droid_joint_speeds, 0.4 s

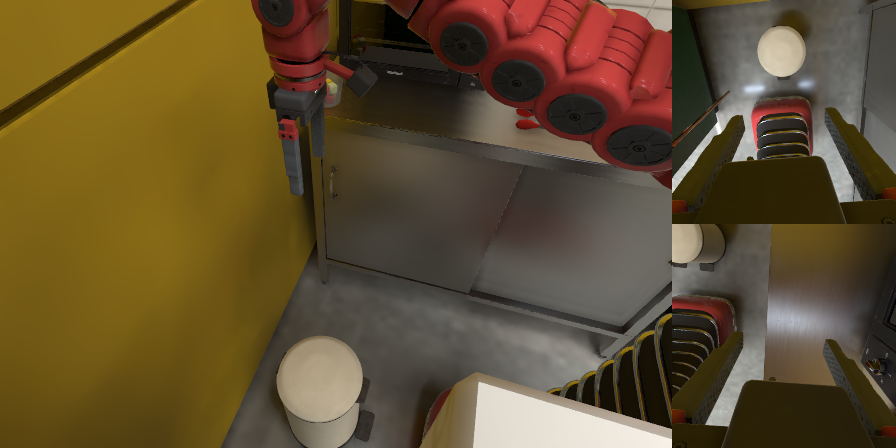R joints -7 36 35 6 -18 -39 -71, 452 -569 1111, 0 0 -100, 0 -100 0, 80. L joints -79 37 33 5 -21 -39 4, 591 -60 1130, 0 0 -100, 0 -100 0, 80. Torso joints 738. Camera 406 361 1509, 22 -64 -74, -95 -31 -1

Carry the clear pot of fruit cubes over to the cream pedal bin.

[0.03, 0.00, -0.02, 0.01, -0.02, -0.02, 0.00, 0.00, 0.03, 0.01, -0.02, 0.01, -0.02, -0.02, 0.00, 0.00, -0.066]
